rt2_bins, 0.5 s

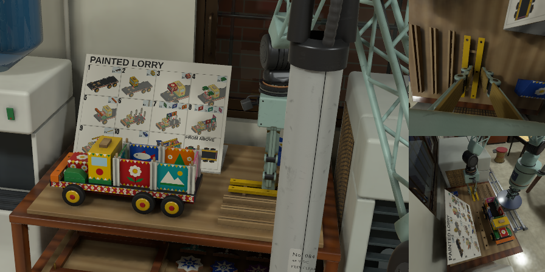R 790 251 46, 0 0 -100, 100 0 0, 27. Camera -606 243 756, 91 12 -40, 15 -99 4

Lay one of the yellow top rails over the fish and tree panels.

0 129 128 127 128 128 128 242
